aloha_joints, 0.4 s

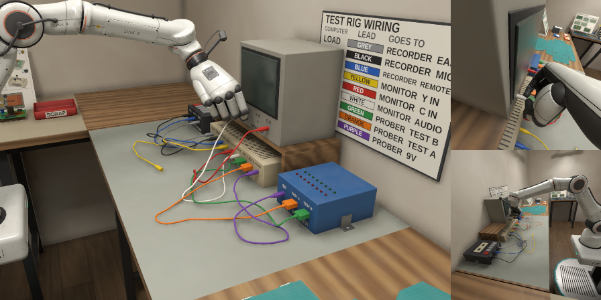R joints -7 29 75 -65 77 100, 794 -60 145, 42 1 -91, -2 -100 -2, 0, tips 15 56 153, 26 77 157, 9 64 90, -14 61 81, -31 59 73. Torso joints 404. Base. Camera 299 -1013 519, 39 83 -40, 90 -43 0
[-0.114, 0.503, 1.306, -1.135, 1.338, 1.739, 0.00, 0.015, 0.056, 0.153, 0.026, 0.077, 0.157, 0.009, 0.064, 0.090, -0.014, 0.061, 0.081, -0.031, 0.059, 0.073, 0.404, 0.000, 0.000, 0.000]

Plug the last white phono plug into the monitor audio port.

[-0.114, 0.494, 1.317, -1.134, 1.330, 1.738, 0.03, 0.025, 0.048, 0.155, 0.025, 0.085, 0.156, 0.009, 0.061, 0.101, -0.014, 0.058, 0.092, -0.030, 0.056, 0.084, 0.404, 0.001, 0.000, 0.000]
